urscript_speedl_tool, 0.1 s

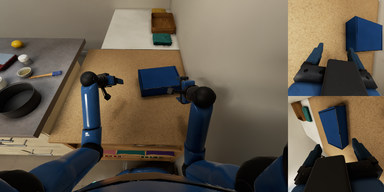R 180 509 412, -10 68 73, 9 73 -67, 94. L -174 591 517, 32 76 57, 93 -36 -4, 75. Base. Head -3 54. Camera 752, 0 81 58, 100 0 0

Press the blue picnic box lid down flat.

speedl(in_tool([0.000, 0.000, 0.000, 0.00, 0.00, 0.00]), a=5) # right
rq_move(0) # right
speedl(in_tool([-0.043, -0.040, -0.125, 0.22, 0.18, 0.03]), a=5) # left
rq_move(36) # left
set_base([0.000, 0.000, 0.00])
set_head([0.00, 0.00])
